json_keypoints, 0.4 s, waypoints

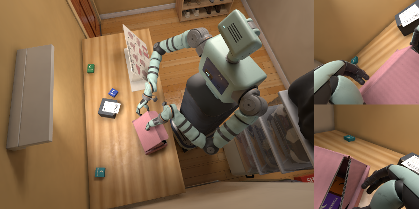R 467 -112 87, 5 55 -84, 98 -18 -6, 36, tips 12 15 104, 18 63 105, 3 64 105. L 462 11 164, 5 0 -100, -100 8 -5, 60, tips 11 -3 104, 18 -76 105, 3 -76 105. Base. Camera 575 314 1300, -17 -34 -93, -87 49 -2
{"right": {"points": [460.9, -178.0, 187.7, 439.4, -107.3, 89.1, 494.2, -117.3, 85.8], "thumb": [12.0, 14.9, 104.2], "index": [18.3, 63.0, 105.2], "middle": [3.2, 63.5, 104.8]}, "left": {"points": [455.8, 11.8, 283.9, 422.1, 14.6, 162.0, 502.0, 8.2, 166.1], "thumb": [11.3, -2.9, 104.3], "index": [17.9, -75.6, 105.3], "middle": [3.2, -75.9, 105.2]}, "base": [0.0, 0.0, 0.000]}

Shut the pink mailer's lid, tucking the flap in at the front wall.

{"right": {"points": [461.1, -176.2, 181.3, 438.2, -105.7, 82.8, 493.5, -115.8, 78.9], "thumb": [13.2, 14.4, 104.3], "index": [17.6, 64.5, 105.7]}, "left": {"points": [458.8, 15.1, 278.8, 435.2, 16.7, 156.7, 499.8, 12.0, 161.5], "thumb": [14.5, -9.1, 104.5], "index": [17.8, -75.8, 105.3], "middle": [3.2, -76.1, 105.2]}}
